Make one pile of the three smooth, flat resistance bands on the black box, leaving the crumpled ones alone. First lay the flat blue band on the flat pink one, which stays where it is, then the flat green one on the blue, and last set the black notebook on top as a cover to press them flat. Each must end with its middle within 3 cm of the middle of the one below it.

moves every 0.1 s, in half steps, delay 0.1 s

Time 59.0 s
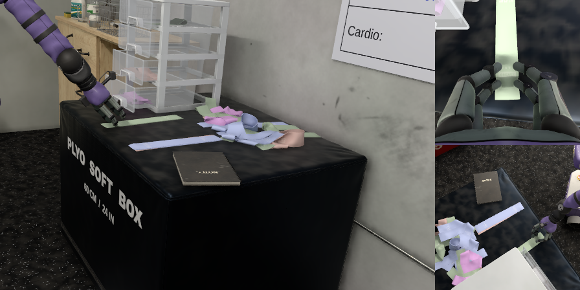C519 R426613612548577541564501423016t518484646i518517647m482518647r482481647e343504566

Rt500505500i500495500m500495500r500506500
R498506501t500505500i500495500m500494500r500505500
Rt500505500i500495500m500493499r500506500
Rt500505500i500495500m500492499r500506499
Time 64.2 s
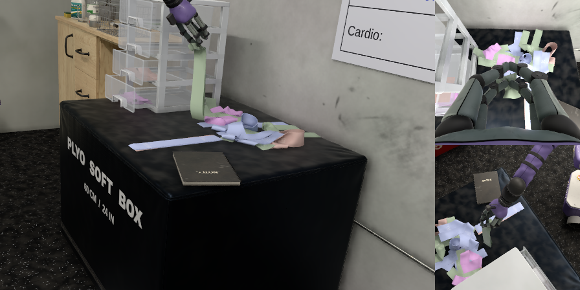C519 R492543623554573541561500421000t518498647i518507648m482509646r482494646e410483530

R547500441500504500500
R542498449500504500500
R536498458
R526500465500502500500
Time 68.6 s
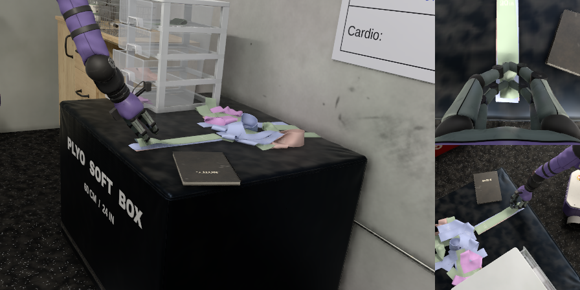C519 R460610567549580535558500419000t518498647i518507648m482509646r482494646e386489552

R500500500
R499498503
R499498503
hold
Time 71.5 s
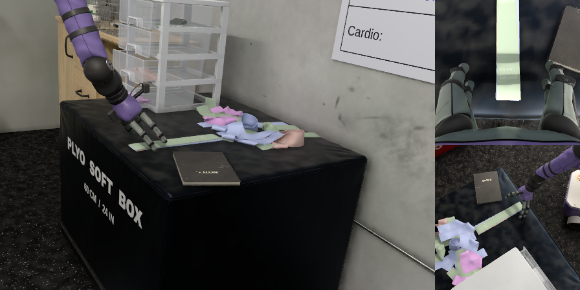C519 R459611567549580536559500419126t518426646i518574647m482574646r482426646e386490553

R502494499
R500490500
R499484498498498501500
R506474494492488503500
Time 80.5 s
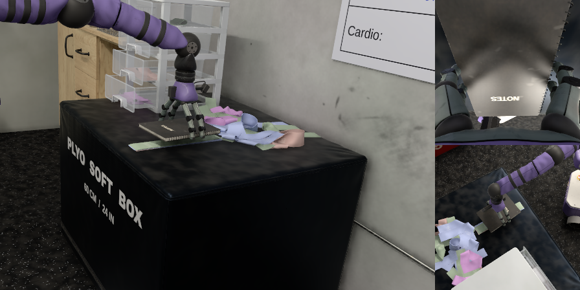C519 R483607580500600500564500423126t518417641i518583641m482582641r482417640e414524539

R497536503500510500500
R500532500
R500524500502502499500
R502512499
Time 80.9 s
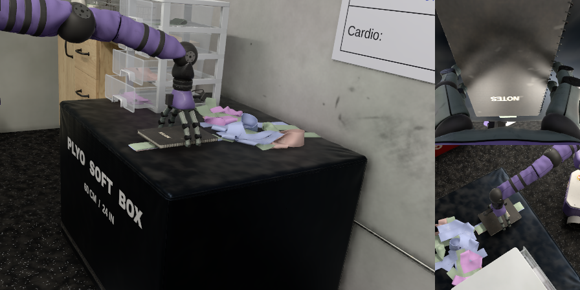C519 R482615583500600500559500419126t518417641i518583641m482582641r482417640e416533536

hold
hold
hold
hold
hold
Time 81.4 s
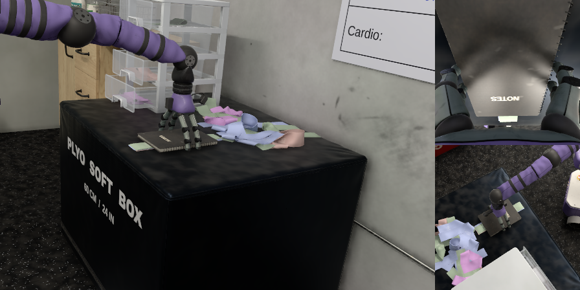C519 R482617583500600500558500419126t518417641i518583641m482582641r482417640e416534535

R498496501
hold
hold
R500496500498500501500
hold
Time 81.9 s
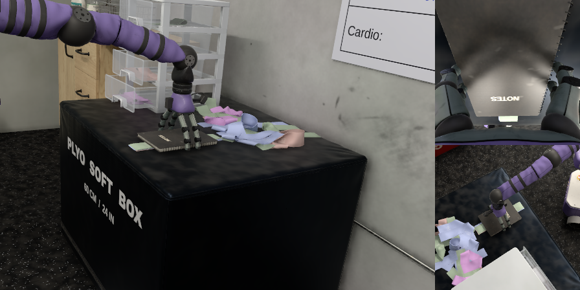C519 R482616583500600500558500419126t518417641i518583641m482582641r482417640e416534536

R496498501500500500500
R498498501t500520507i500470509m500471509r500531510
Rt500501500i500500501m500500501r500500501
Rt500499499i500501499m500501499r500499499
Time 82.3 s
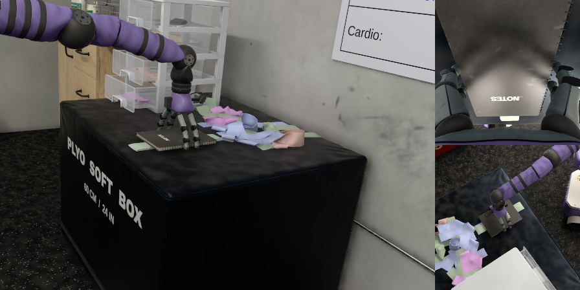C519 R481616583500600500559500419126t518417641i518583641m482583641r482416640e416535535

Rt500499499i500501499m500501499r500499499
Rt500498499i500501499m500501499r500499499
Rt500498498i500502498m500502498r500498498
Rt500491493i500508494m500509494r500490494
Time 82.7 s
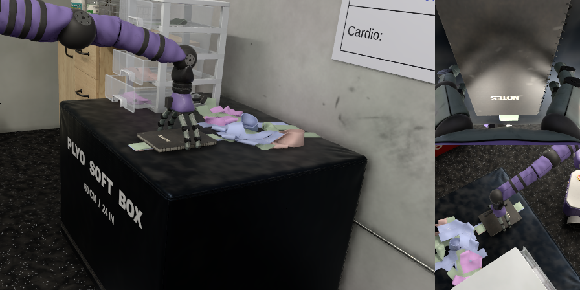C519 R482616583500600500558500419126t518414639i518585640m482585639r482414639e416535535

R501500497t500488490i500514491m500516490r500484489
R500500500t500487489i500515490r500486491
Rt500492493m500509494
Rt500496497i500505497
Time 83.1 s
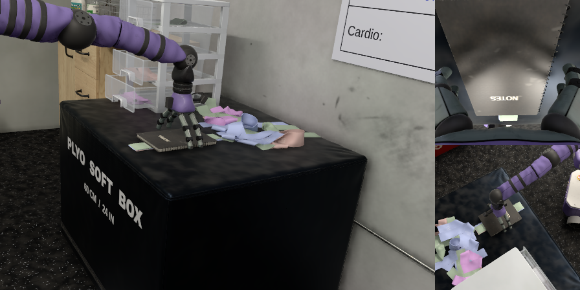C519 R482616583500600500558500419126t518403630i518598632m482599631r482401631e417536534

hold
R499498498m500501499
R500494500
R499490503
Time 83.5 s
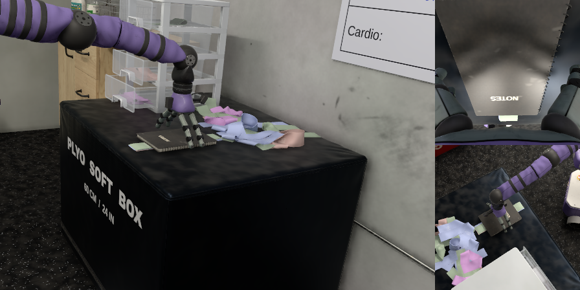C519 R482616583500600500558500419126t518399627i518603628m482601629r482398629e417535535

R499488498
R498476501
R498460501
R499448498501500497500e473434531
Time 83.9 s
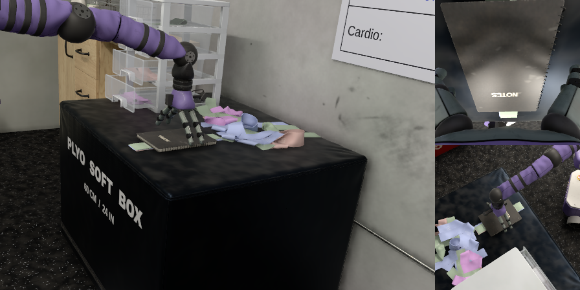C519 R482613583500600500558500419126t518399627i518603629m482601629r482398629e415531537

R495446498506500492500e455412546
R492448496511500488500e446406545
R489454493515500482500e443402537
R490458491517500475500
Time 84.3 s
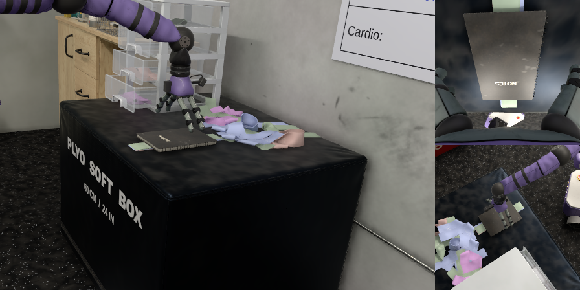C519 R481602583505600505559501419126t518399627i518603629m482601629r482398629e407513545

R486458490519500474500
R485458488519500474500
R485456488520500474500
R488456489519500474500
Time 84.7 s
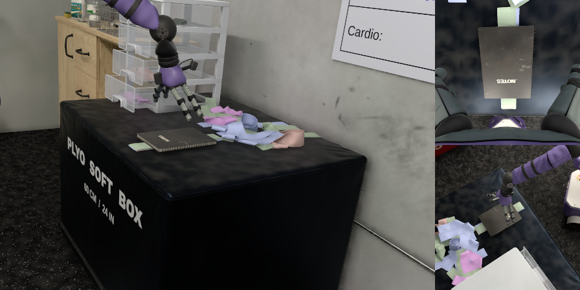C519 R480592581524595520559502419126t518399627i518603629m482601629r482398629e395491548

R488460489517500477500
R487466494514500480500
R494480494507500489500
hold
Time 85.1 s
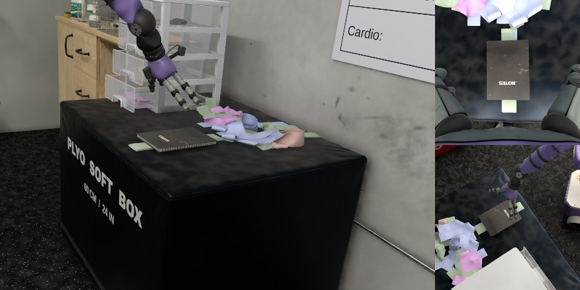C519 R477583579540586532559503419126t518399627i518603629m482601629r482398629e394473538

R501500502500500500500
hold
hold
R499500498
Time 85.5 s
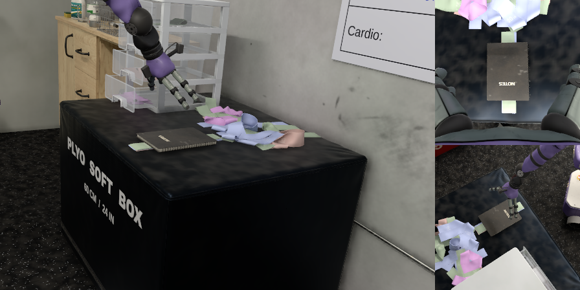C519 R477582579541585533559502419126t518399627i518603629m482601629r482398629e395472537

hold
hold
hold
hold
hold
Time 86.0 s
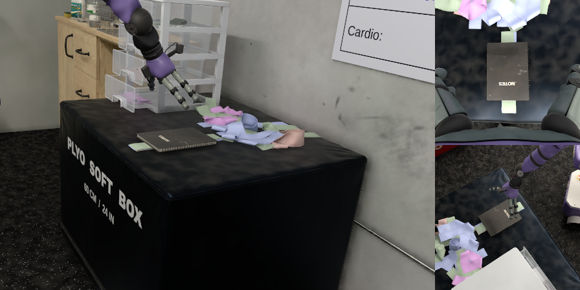C519 R477583579541585533559502419126t518399627i518603629m482601629r482398629e395472537

hold
hold
R498498501
R502500499
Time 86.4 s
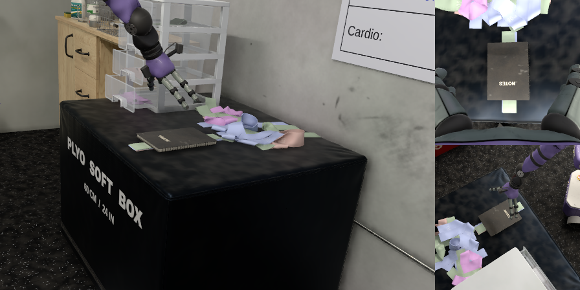C519 R476582579541585533559502420126t518399627i518603629m482601629r482398629e394472537

R503500497
hold
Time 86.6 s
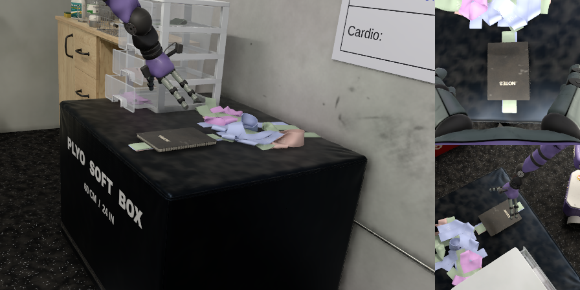C519 R477582579541585533559502419126t518399627i518603629m482601629r482398629e394472537

hold
R500498500
hold
hold
hold
hold
R497500503
R496500501
R498500501
R500500500
R499498503
done
